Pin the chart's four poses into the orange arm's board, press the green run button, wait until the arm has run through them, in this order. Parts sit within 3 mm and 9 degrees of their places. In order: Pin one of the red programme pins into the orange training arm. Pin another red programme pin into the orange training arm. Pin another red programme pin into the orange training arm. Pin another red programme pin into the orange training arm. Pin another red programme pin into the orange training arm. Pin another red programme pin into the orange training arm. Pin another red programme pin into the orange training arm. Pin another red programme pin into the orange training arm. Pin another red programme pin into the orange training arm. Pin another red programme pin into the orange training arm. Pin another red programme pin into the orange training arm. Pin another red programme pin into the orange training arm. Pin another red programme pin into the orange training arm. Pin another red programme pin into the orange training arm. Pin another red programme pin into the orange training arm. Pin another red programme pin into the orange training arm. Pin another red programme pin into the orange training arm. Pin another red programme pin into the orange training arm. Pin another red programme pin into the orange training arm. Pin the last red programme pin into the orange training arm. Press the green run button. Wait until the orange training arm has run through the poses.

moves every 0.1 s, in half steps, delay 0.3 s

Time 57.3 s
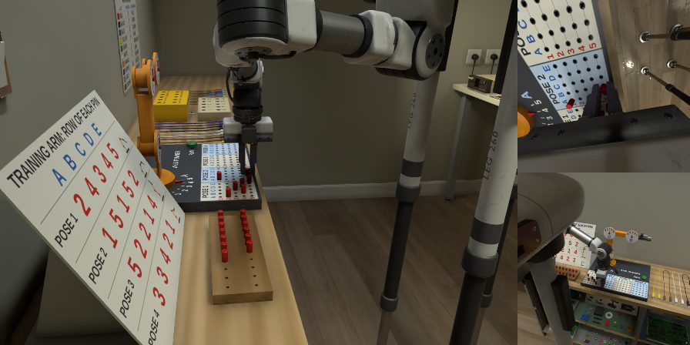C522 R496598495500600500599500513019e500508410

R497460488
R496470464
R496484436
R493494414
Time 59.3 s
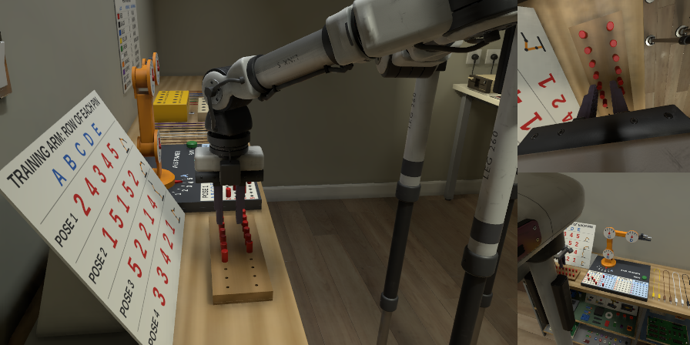C522 R490591419500600500599500513023e563498376

R498518492
R500510498
hold
hold
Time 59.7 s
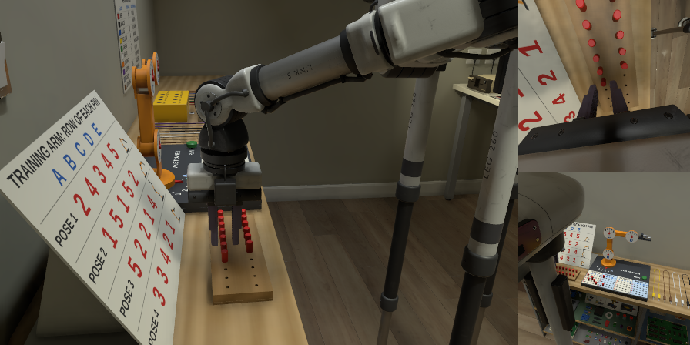C522 R489594407500600500599500513023e567500376

hold
R500512502
R500524502
R498524502
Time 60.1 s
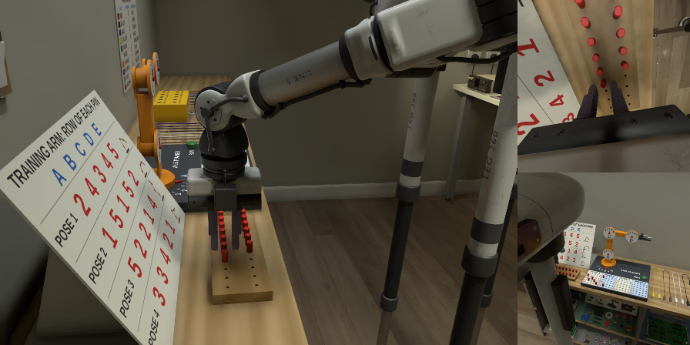C522 R489595407500600500599500513023e567501375

R500518500
hold
hold
hold
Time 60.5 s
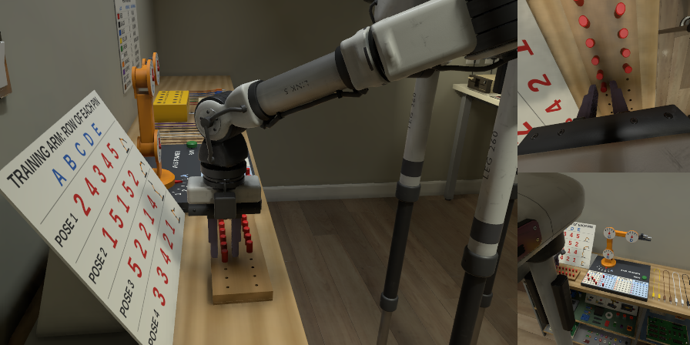C522 R489599407500600500599500513023e566503375

R500500500500500500477
hold
hold
hold
hold
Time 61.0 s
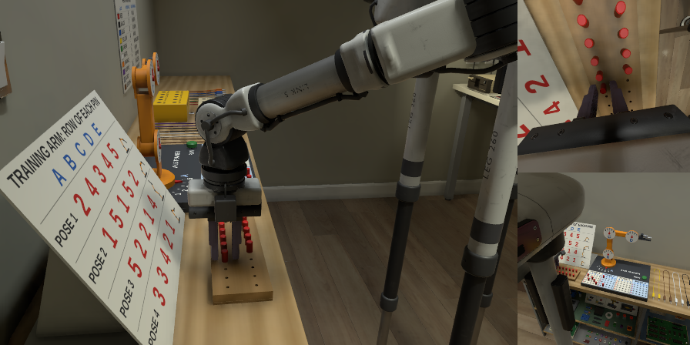C522 R489600407500600500599500513022e566503375

hold
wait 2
R498476500
R498450502
R499436516
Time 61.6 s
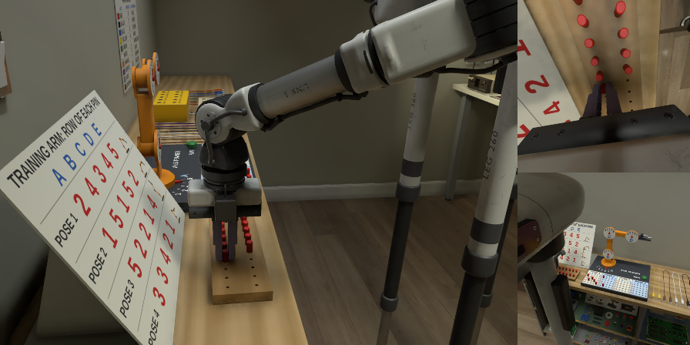C522 R489600407500600500599500513010e566503375

R496440538
R490464569
R487488593
R486500605
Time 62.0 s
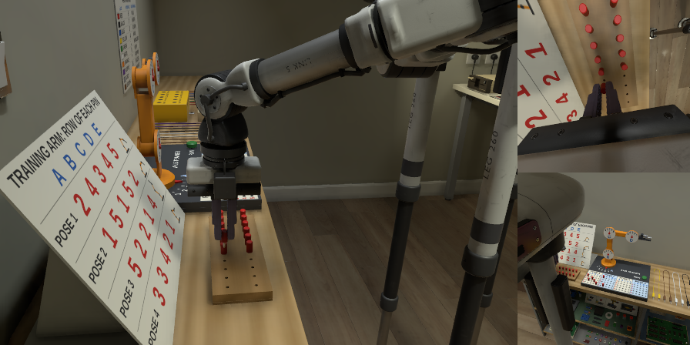C522 R489589409500600500599500513010e567498376

R486500609
R488500609
R488500607502500500500
R488500607
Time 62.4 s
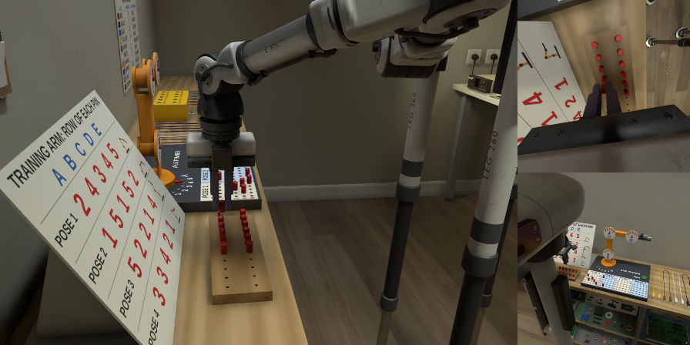C522 R486587429500600500599500513010e556495378

R486500605
R486500605
R486500607
R488500607
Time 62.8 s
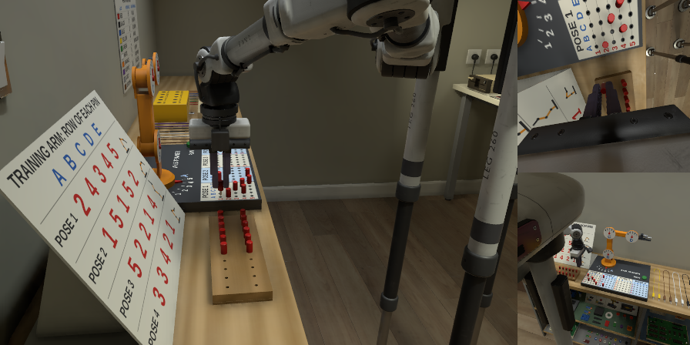C522 R484587452500600500599500513010e538495383

R488500605
R488500605
R488502603
R491508583500500500500
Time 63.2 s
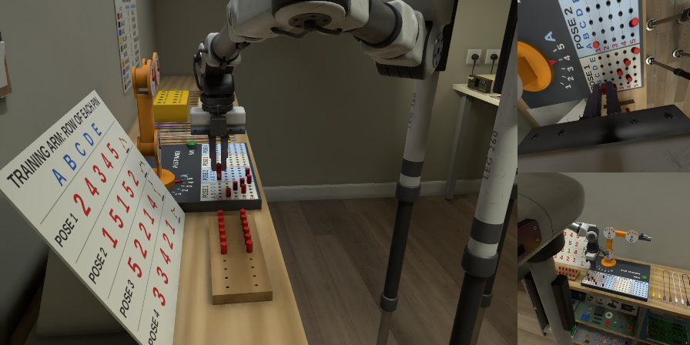C522 R481587475500600500599500513010e518497395

R493516558
R496528532
R499536514
R500526504
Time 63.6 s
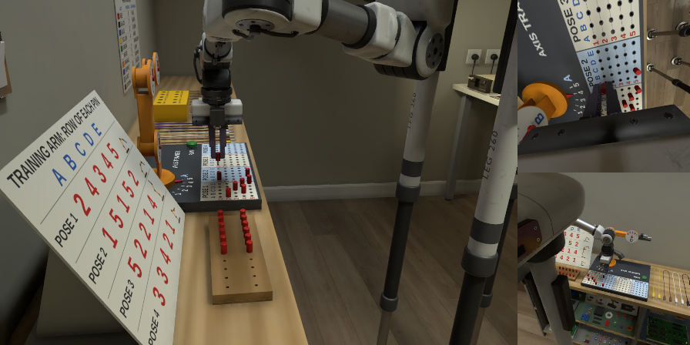C522 R478588494500600499599500513010e502499410

hold
hold
hold
R502502500
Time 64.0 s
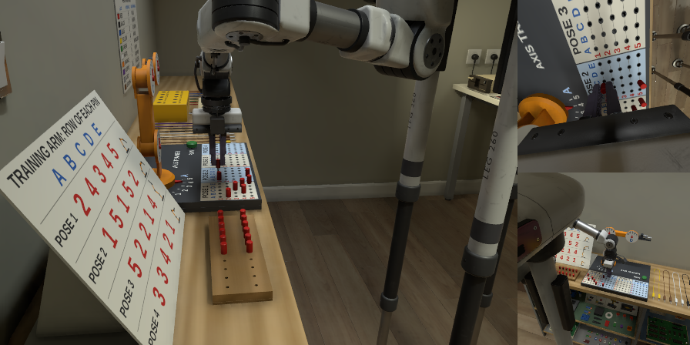C522 R478593497500600500599500513010e498503414

R502506502
R502510502
R500514500
R500520500
R500520500
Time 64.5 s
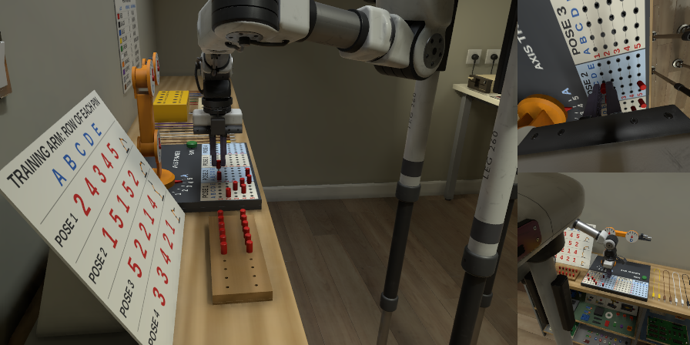C522 R478594497500600500599500513010e497503414

R500514500
hold
hold
R500504500500500500515
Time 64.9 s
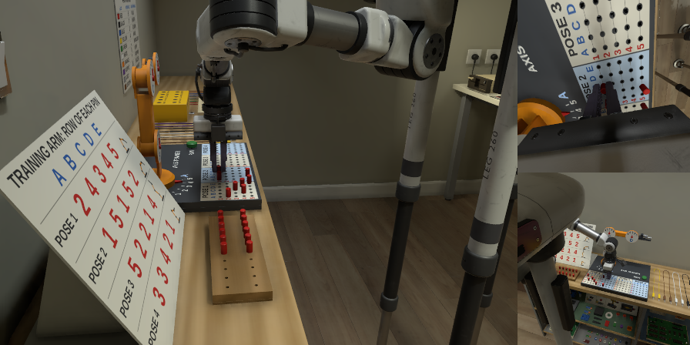C522 R478598497500600500599500513010e497505415

R500504500500500500513
hold
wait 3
R500486500
R500466500
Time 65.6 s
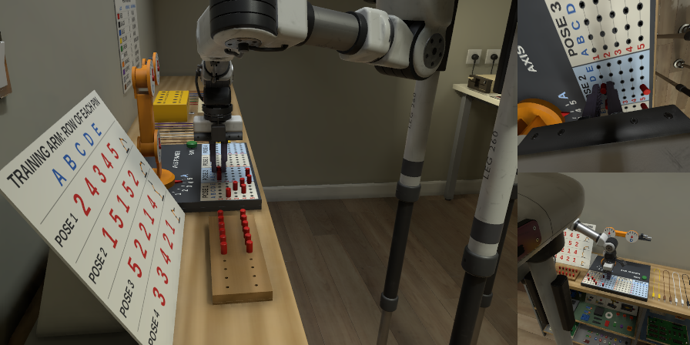C522 R478598497500600500599500513019e496506415

R501460488
R508470465
R516484437
R523494411
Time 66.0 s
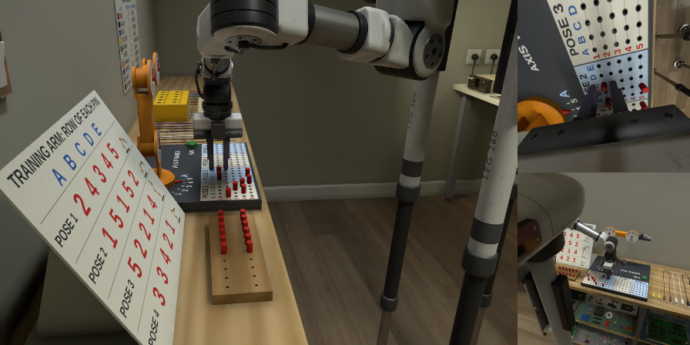C522 R478595497500600500599500513023e497504414

R526498396
R526500392
R526500392
R526500392
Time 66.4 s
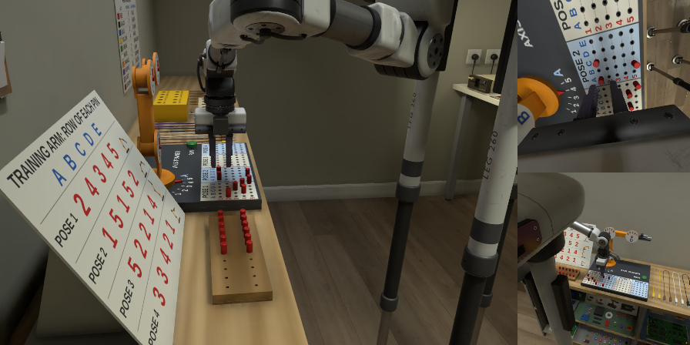C522 R481591485500600500599500513023e507499404

R528500392
R528500392e609498448
R526500390e615526447
R526500392e618524455
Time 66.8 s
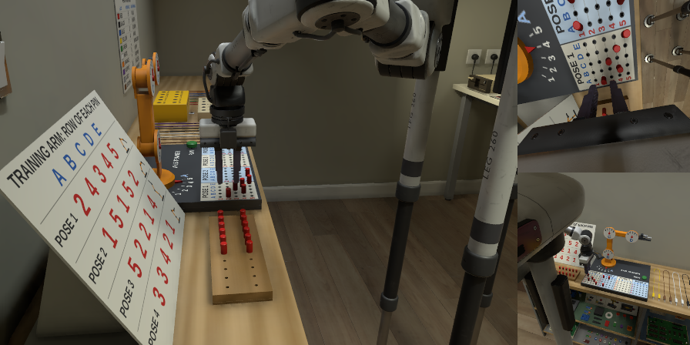C522 R487591462500600500599500513023e527496388

R528502392
R528502392
R524502400
R519506419
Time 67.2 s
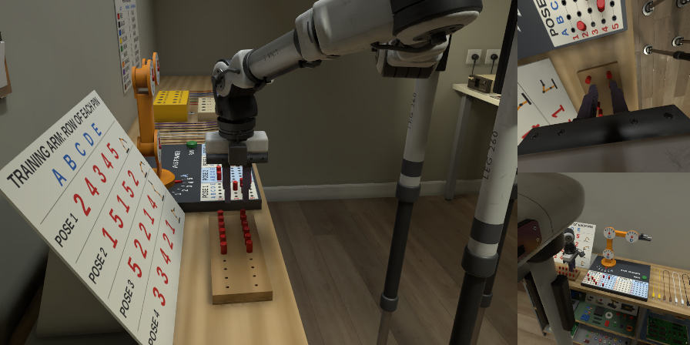C522 R493591439500600500599500513023e552499378

R513514445
R506520474
R502518492
R500510500
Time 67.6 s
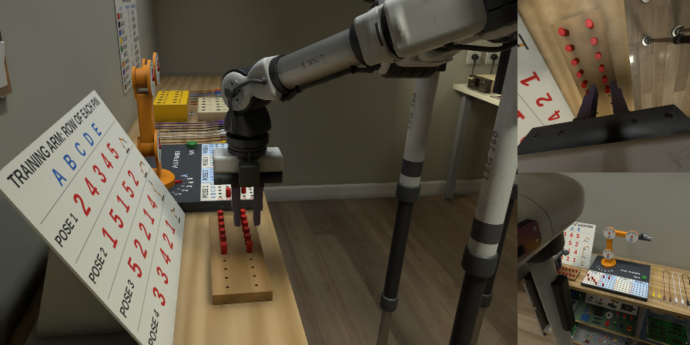C522 R498591418500600500599500513023e571498376

hold
R500500500
hold
R500508500
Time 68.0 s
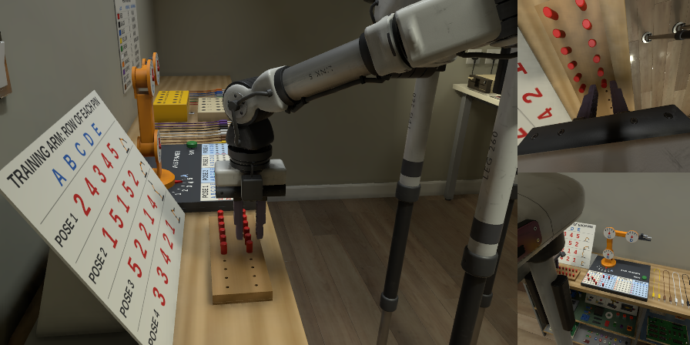C522 R499595415500600500599500513023e573499376

R500520500
R500526498
R500520500
R500512500
hold
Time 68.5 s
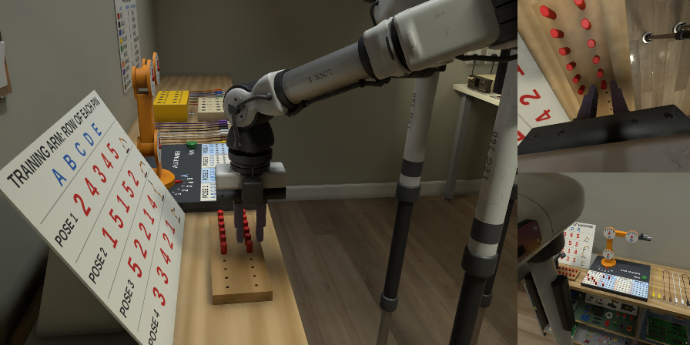C522 R499597415500600500599500513023e572500375

hold
R500500500500500500477
hold
hold
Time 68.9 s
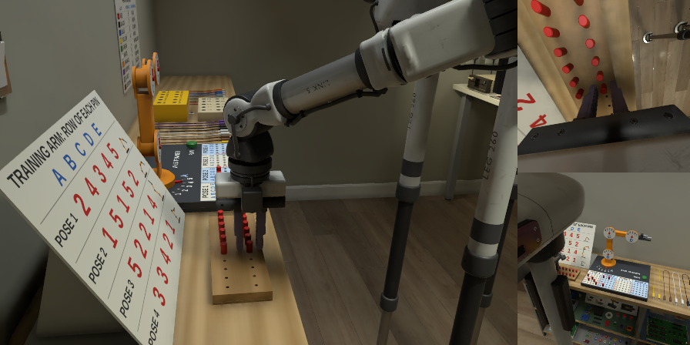C522 R499600414500600500599500513023e571502375

hold
hold
hold
hold
hold
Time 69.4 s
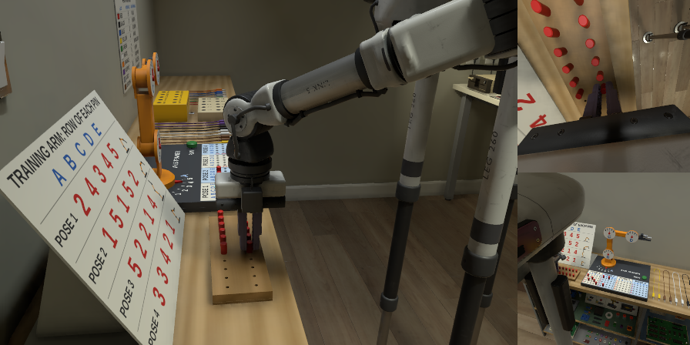C522 R499600414500600500599500513010e571502375

R500476500
R500450502
R499436516
R498440538
R496464568
R495488592
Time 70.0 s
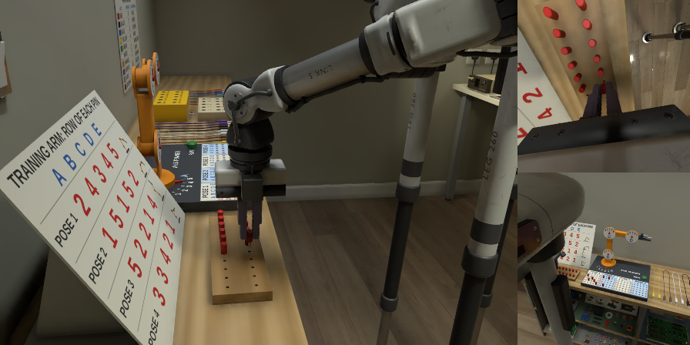C522 R499593415500600500599500513010e572499376

R494500605
R494500607
R494500607
R496500606
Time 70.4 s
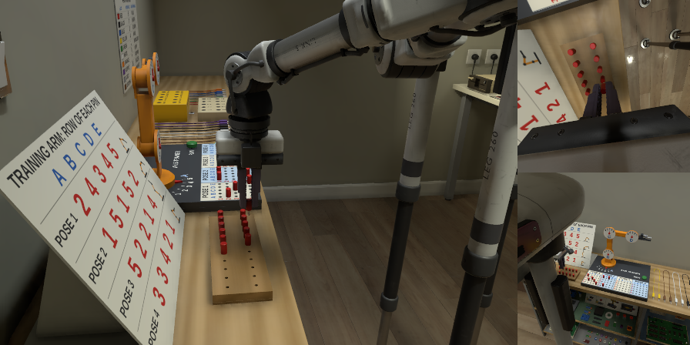C522 R498586431500600499599500513010e566494378

R496500606502500500500
R494500607
R494500607
R496500604
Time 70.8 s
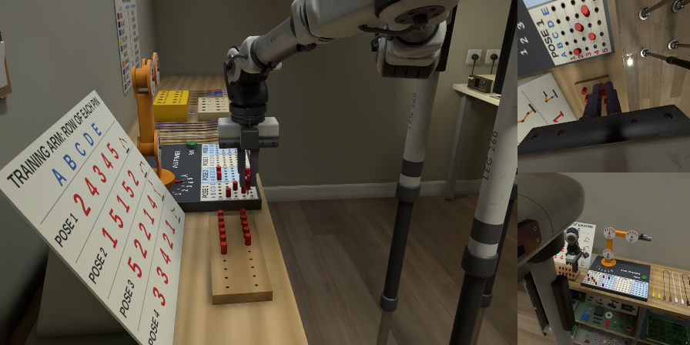C522 R497587453500600499599500513010e545494381

R496500604
R494500605
R494500605
R496500602
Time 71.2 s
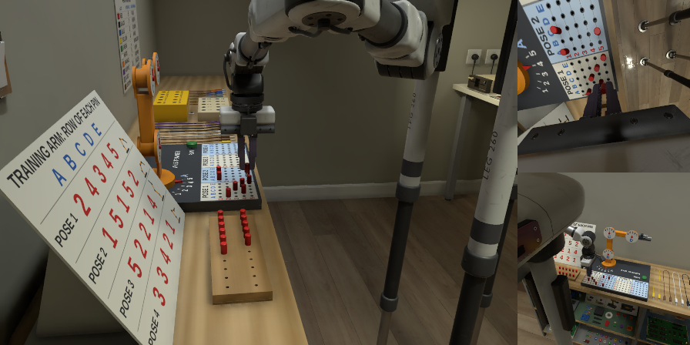C522 R496587476500600499599500513010e522496392

R497508582
R497516558
R498528532
R499536514
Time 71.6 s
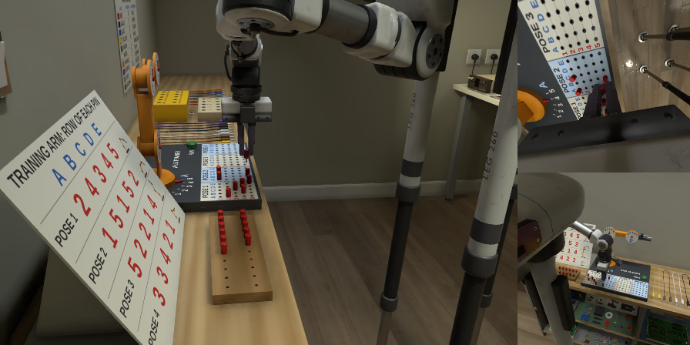C522 R495587498500600500599500513010e502499410

R500526502
R502510500
hold
hold
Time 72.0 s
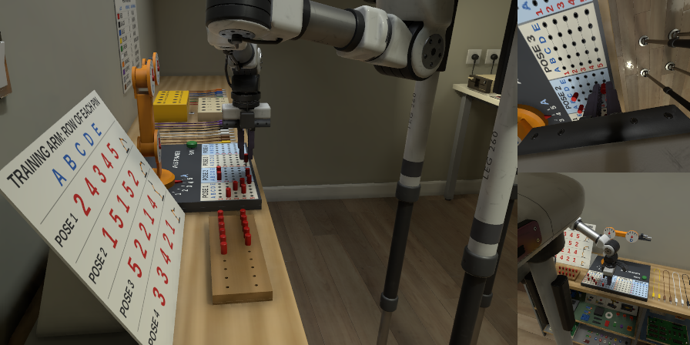C522 R494593504500600500599500514010e495503418

R500502498
R500506496
R500512498
R500516500
R500520500
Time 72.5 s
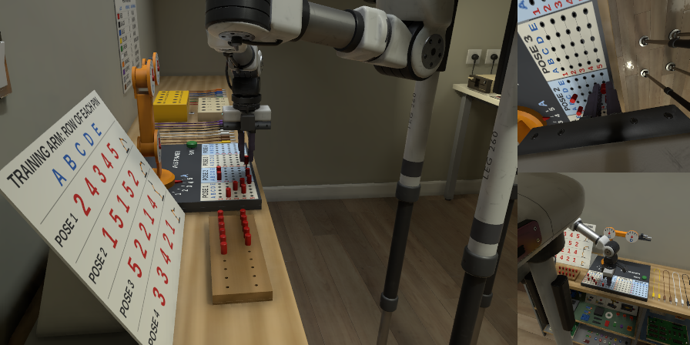C522 R495593504500600500599500513010e495503418

R500520500
R500512500
hold
hold
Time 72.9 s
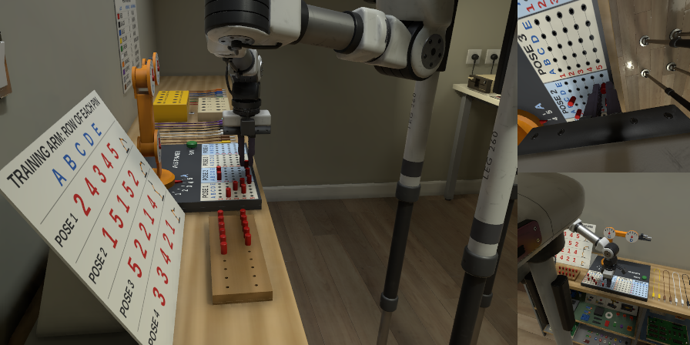C522 R495597503500600500599500513010e494505418

R500504498500500500514
hold
hold
R500502500
hold
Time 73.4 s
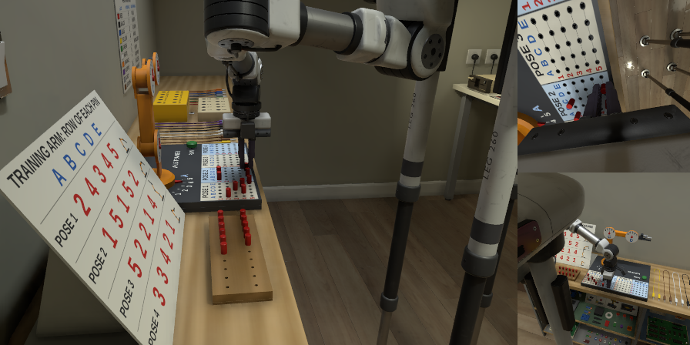C522 R495598503500600500599500513010e494506419

hold
R500488500
R500468500
R499462488
R498470464
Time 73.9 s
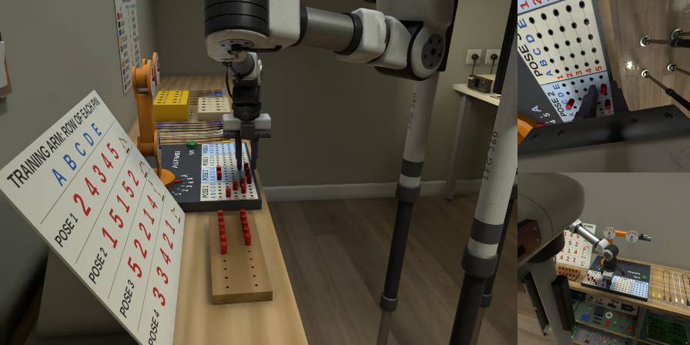C522 R495598503500600500599500513024e494506419

R494484436
R493494414
R492498402
R492500396
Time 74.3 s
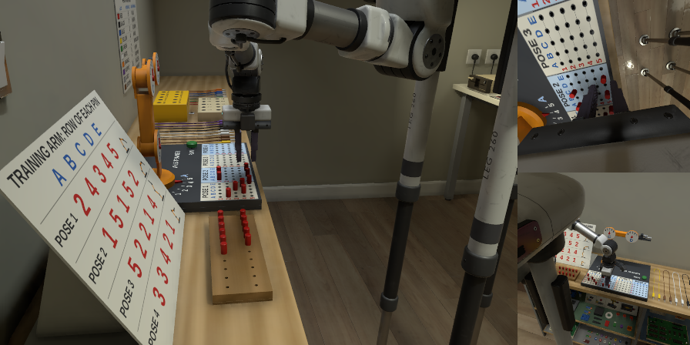C522 R494592500500600500599500513024e498502415

R492500396
R492500396
R492500396
R492500398
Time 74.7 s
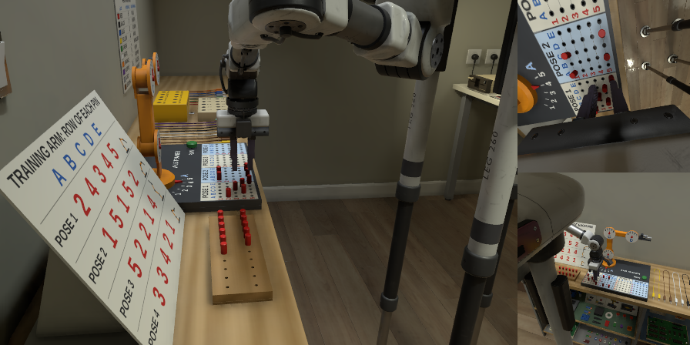C522 R493591480500600500599500513024e513499398

R492500398
R492502396
R492502396e582500469
R492500396e577502475
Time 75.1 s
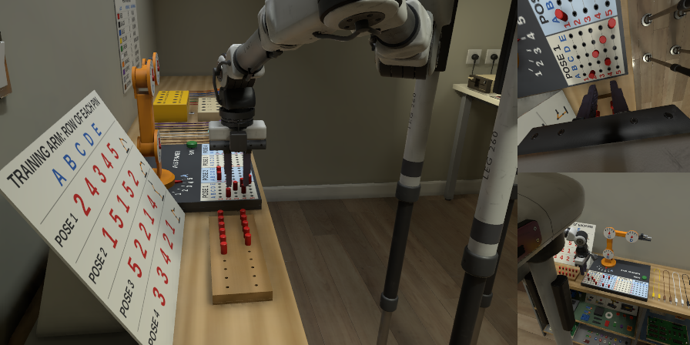C522 R491591458500600500599500513024e533496386

R492500396498500500500e569500482
R494500396
R495504406
R495508420
